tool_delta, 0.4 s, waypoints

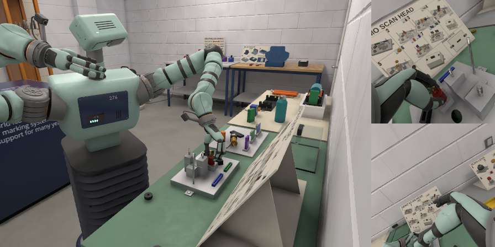R -224 70 600, 80 30 51, 49 16 -86, 81, tips 13 -10 103, 18 89 104, 3 90 105. L 85 403 725, -16 97 -18, -76 -1 65, 18, tips 13 -23 105, 20 -54 106, 5 -53 106. Base. Camera 469, -1 36 93, 100 2 0

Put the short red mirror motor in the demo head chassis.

R500500500 L499500507500500500485t501492498i499505499m500503498
